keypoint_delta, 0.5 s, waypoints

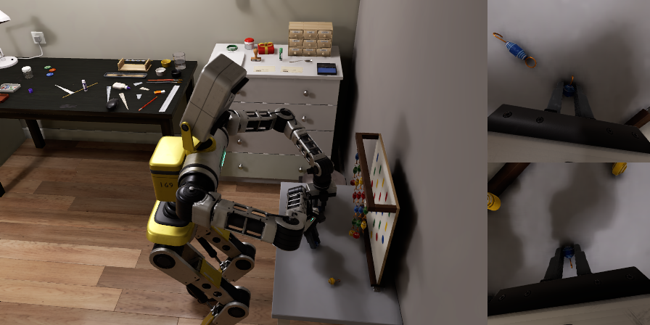R 230 1188 1063, 33 91 -24, -59 0 -81, 21. L 272 1191 1250, 0 100 0, 99 0 17, 21. Base. Camera 1205, -2 61 80, 100 3 0

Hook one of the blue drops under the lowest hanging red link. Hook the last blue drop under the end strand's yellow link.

R498478498505495495507499506 L495477499507498497517501503 B500500500
